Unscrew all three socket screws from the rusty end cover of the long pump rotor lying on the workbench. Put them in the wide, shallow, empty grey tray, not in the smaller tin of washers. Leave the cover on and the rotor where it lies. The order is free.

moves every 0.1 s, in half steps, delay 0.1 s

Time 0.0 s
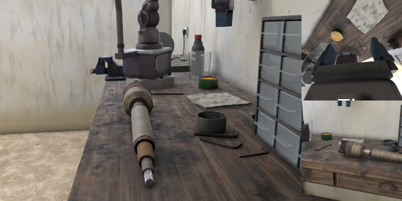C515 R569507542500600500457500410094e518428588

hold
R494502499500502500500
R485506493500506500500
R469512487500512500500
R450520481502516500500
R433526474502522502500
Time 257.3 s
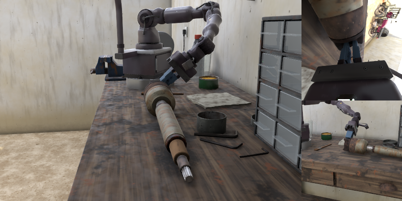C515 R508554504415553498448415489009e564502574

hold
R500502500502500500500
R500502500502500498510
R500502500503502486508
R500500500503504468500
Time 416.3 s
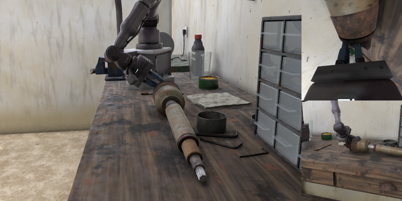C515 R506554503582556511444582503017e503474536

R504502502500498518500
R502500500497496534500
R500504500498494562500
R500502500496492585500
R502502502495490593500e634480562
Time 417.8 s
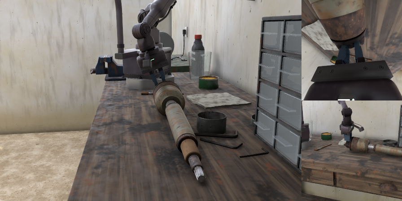C515 R507554503545588512411546498018e522465544

R502498500505506423500e399540455
R502502500503506442500
R504502500502504462500
R502500500502502482500
hold
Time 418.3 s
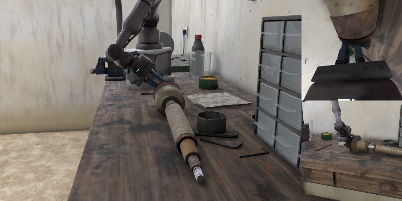C515 R507554503581557511442581503017e504473536

R502502502500500500500
hold
hold
R502502500499498516483
R500502500499496536500
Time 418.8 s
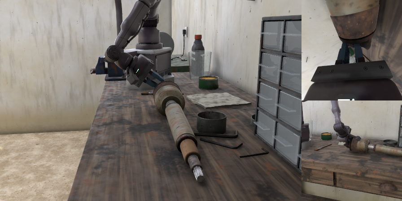C515 R507554503579560511440580502016e505472537

R500504500498494562500
R498502500496492585500e617462547
R502500502495490593500e634478562
R502498500494492589500e627500565
R500498500495494555500e578508543
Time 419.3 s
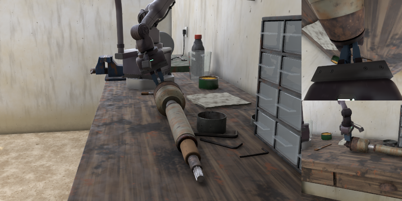C515 R507554503519598511402520494009e533466550

hold
R490502499499500508500
hold
R492502501499502506510
R492500501500502496508
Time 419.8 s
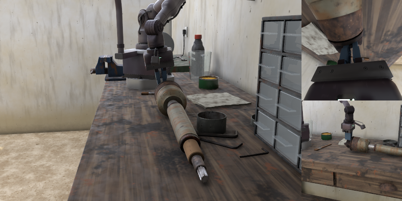C515 R508554503513599510401513492009e536466551

R492500501502504482500
R498500500504506453500
R498498500505508429500
R504496500505506419500e393520450
R502498500505506423500e401540455
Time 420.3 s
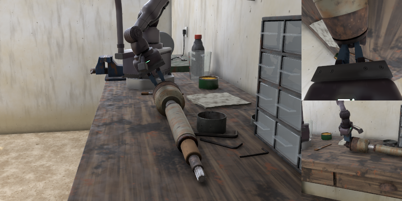C515 R507554503552584512415553499018e521465544

R502500500503506442500
R504502500502504462500
R504502500502502482500
hold
R504502500500500500500
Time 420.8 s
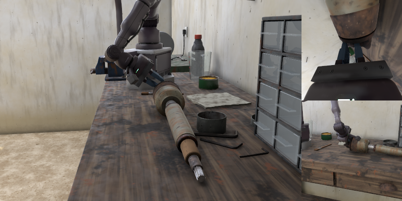C515 R507554503582557511443582503017e503473536

hold
R504502500500498504483
R504504500499498516500
R502500498497496532500
R500502500496494561500
R500502500496492585500e617460549
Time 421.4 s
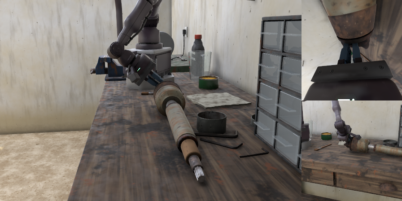C515 R507554503570570512429571501009e512468540

R502502500495490595500e636480562
R502500500494490589500e628502562
R504498498495494555500
R500500498498496520500
hold
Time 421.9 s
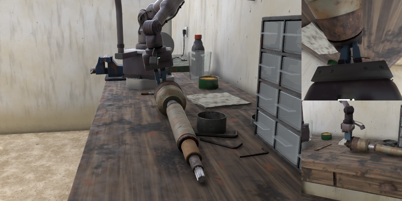C515 R508554503513599510401514494009e536466551

R494502499499500506500
R494502499499500506510
R496502498500502496508
R500500500502502480500
R500500500504504453500
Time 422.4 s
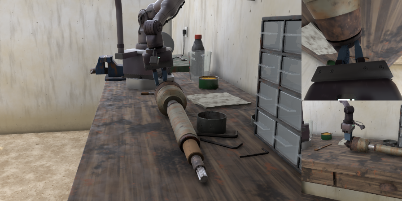C515 R507554503515598510401515494017e535466551

R498498498503508429500
R500496498505508419500e391520448
R502498500505506423500
R502500500505506441500
R504500500502504462500
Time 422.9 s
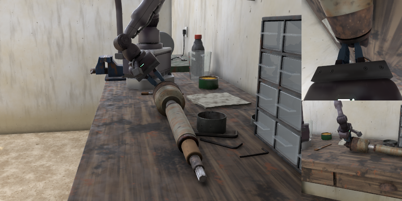C515 R507554503574567512433574501017e506471537

R504500500500502480500
hold
hold
hold
R504502502499496516483
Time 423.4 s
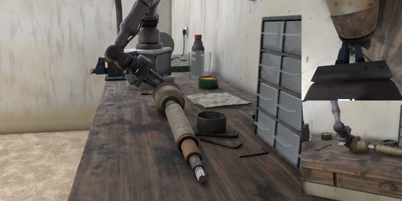C515 R507554503582556511443582503017e503473536

R502504502499496536500
R504502502498494562500
R498502500494492585500e619462547
R502502500495490593500
R500500500494492589500
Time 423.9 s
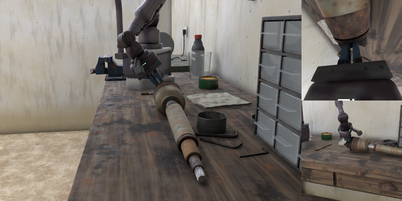C515 R506555503542590511410543497010e526465546

R502498500495494555500
R500500500498498522500
R492502499
hold
R492502499500500504510
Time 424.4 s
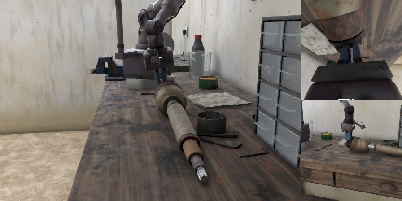C515 R508554503512599510401513493010e536465551

R494500501499502494507
R498500500502504480500
R498500500504504453500
R500496500505506429500e405504453
R504496500505508421500e395524450
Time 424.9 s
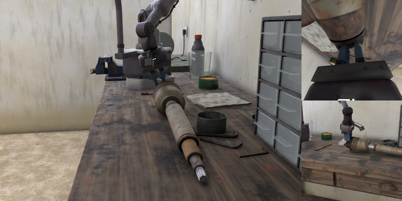C515 R506554503531594511405532496017e527464547

R502500500505506423500e397538455
R502500500502506440500e423540469
R502500500502504462500e460534482
R504500502502500482500e487520491
Re500508498
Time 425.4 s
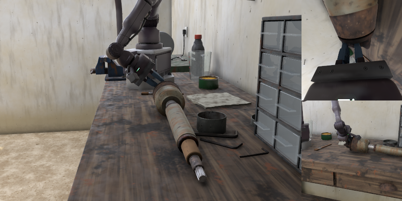C515 R507554503580559511441581503017e504473536

R504502502500500500500
hold
R504502502500500504484
R502502502499498516500
R502502500499496534500
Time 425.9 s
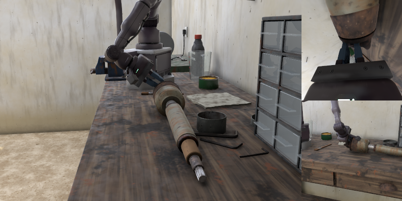C515 R507554503581558511442581502010e506472537

R500504500498494562500
R502504502496492585500e617464549
R502504502495490593500e634482560
R502502500494490587500e624504563
R502500500497494555500
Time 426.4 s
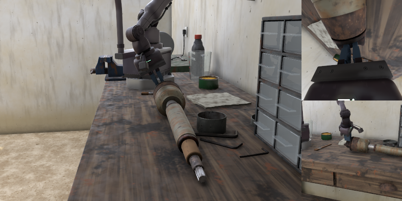C515 R506554503526596510404526495009e534466550

hold
hold
R498502500500500504500
hold
R498502500500500502510
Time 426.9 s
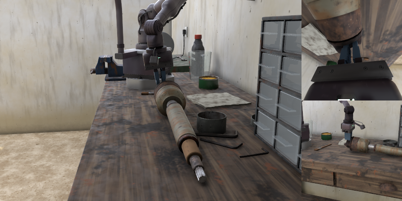C515 R507554503511599509401512494009e537467552

R498500500501500492508
R500500500502502478500
R500500500504504453500
R498498500505506429500
R502498500505508419500e391520448
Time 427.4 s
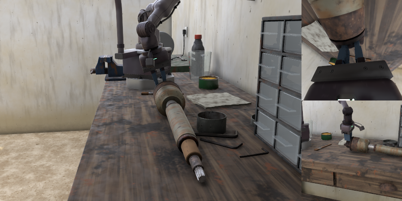C515 R506554503537592512408538496017e522465544

R504498500505506421500e399538455
R504500500504504439500e423540467
R504502500502504462500
R504502500500502482500
hold
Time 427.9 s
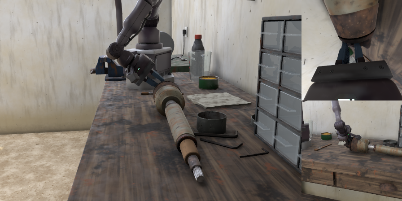C515 R507554503581557511442582503017e504473536

hold
R502504500499498516483
R502504500499496536500
R502504500496494563500
R500504500494492585500e617460549
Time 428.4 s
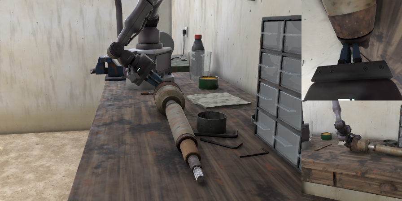C515 R507554503570570512429571501009e513468540

R502502500495492595500e634480562
R502500500494492589500e629502564
R502498498495494555500
R502498498498496520500
R494502499
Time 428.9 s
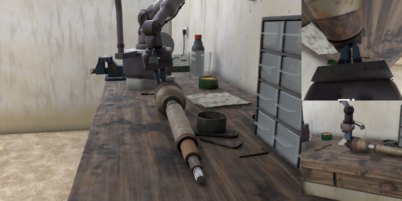C515 R507554503513599510401514494008e536466551

R494502499499500506500
R494502499498500504510
R496500498499502494509
R498500500502502480500
R498500500504504455500
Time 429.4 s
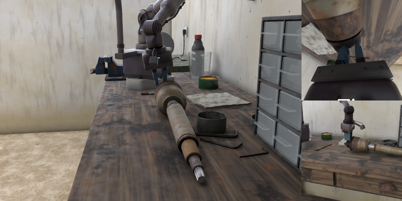C515 R507554503518598510402518494017e533466549

R498498500504506431500
R502496498505508419500e391520450
R502498498505508421500e399538455
R502500500503506442500
R504502500502504462500
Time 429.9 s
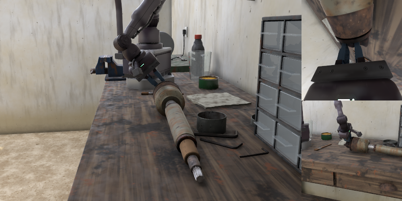C515 R507554503570570512429570501018e510469539

R504502500502502482500
R502502500500500496500
hold
hold
R502504500499498516483
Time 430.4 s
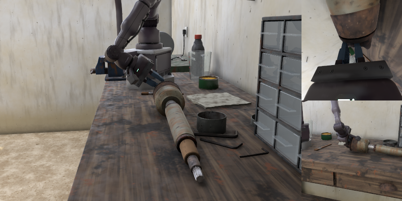C515 R507554503582556511443582503017e503473536

R502504500499496536500
R502500500496494563500
R500502500494492585500e617462549
R500502500495490593500e634480560
R500500500494492589500e626502563
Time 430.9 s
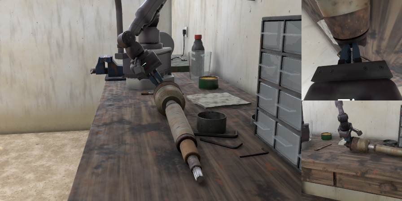C515 R506555503542590511410543497008e527465546

R502498498495494555500
R498500498498498522500
hold
R492502499
R492502499499500506510
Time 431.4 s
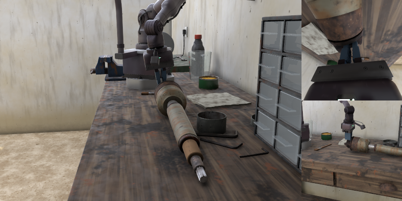C515 R508554503513599510401514493008e536466551

R494502499500502496509
R498500500500504480500
R500500500504504453500
R498498500506506431500
R504496500505508419500e393520450
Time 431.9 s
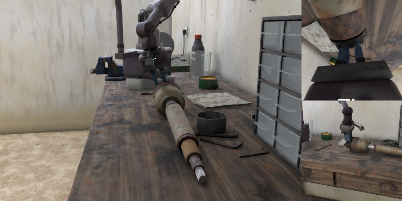C515 R506555503531594511405532496018e528465547

R502498500505508421500
R502500500502504440500
R504502500502502462500
R504502500502502482500
hold
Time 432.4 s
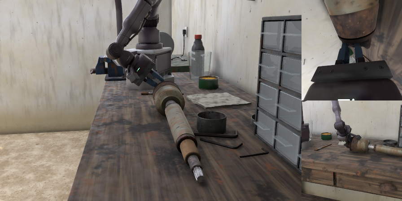C515 R507554503580558512441581502017e504472536

hold
R502504500499498516483
R502504500497496536500
R502506500496494563500
R500502500496492585500e619462549
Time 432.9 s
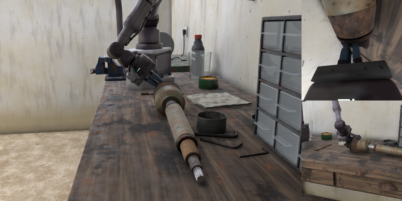C515 R507554503574566512434575501009e507470538

R500502500495492595500e636480562
R500500500492492589500e629500564
R502498500495494555500
R496500498498498522500
R490502499
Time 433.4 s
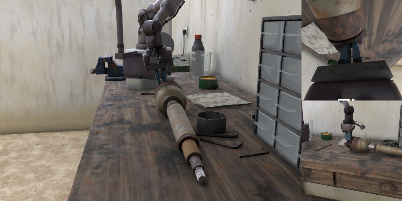C515 R508554503513599510401514493008e536466551

hold
hold
R492502501500502500500
R494500501501504492500
R496500500501504486500
R498500500500502482500
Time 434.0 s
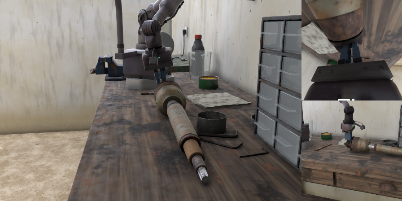C515 R507554503519598511402519494008e533465549

R500500500501502484500
R500500500501502490500
hold
hold
hold
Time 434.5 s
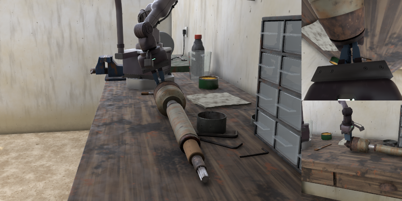C515 R507554503529595511405529495008e529465547

R498500500499498494510
R496498500501498490509
R498498500501498494500
R500500498
hold
R502500496
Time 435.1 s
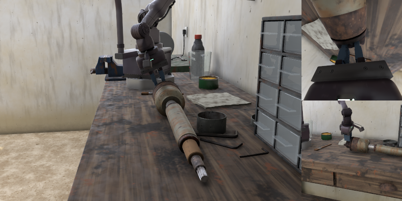C515 R506554503533594512406533494018e527465546

hold
R503500494
hold
R505500491
hold
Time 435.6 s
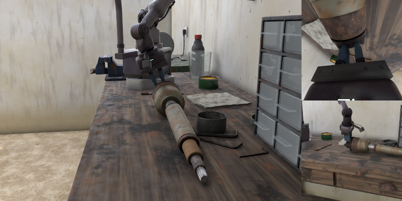C515 R506554503532594513406533494018e526465546

R505500491
hold
hold
hold
R503498494
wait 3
R502496496
R500490498
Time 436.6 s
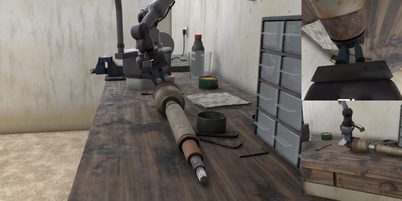C515 R506555502532594513406533494018e526466546

R498480498
R496470498497500506500
R500472500498498516500
R510482499497496530500
R518486498496496539500
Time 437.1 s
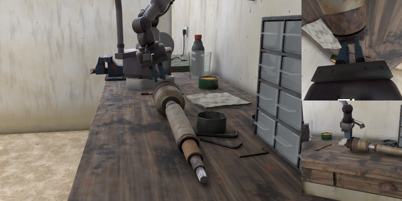C515 R506550502527596511404528493017e529462549

R512492499498498526500
hold
hold
hold
R512500499498498518540e536516519
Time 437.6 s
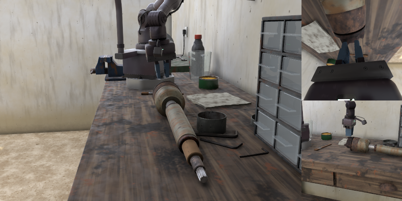C515 R508548502509599510401510491017e537462554

R522500498495496537540
R522500500497496534540
R512500501498496522531
R506500499499498510500
hold
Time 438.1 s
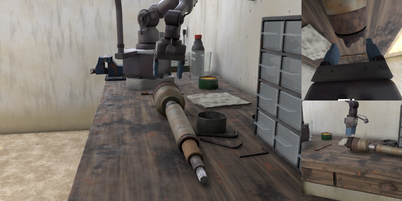C515 R512548502485599507402486488075e548468560

hold
hold
hold
R495500507499502492460
R489500515496502480460
R481500528493504467460
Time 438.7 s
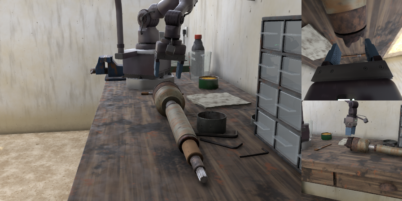C515 R512548502489599507401490489055e547467560

R473502539492504455460
R474506541491504451474e428450479
R479510536492504455500e433470476
R492524525493504469500
R505540514496502482500
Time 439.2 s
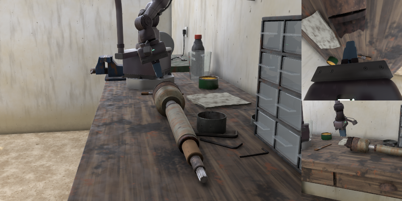C515 R506550512530596498405529492000e531454556

R513548507
R516546501
R514536497
R510524495
R505514491
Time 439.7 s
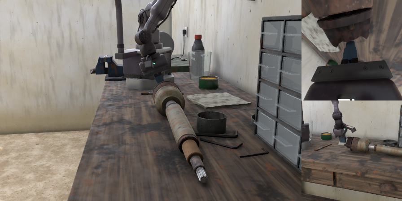C515 R509561513534594498406534492000e528460550

R503506492
R501502492
hold
R500500498
hold
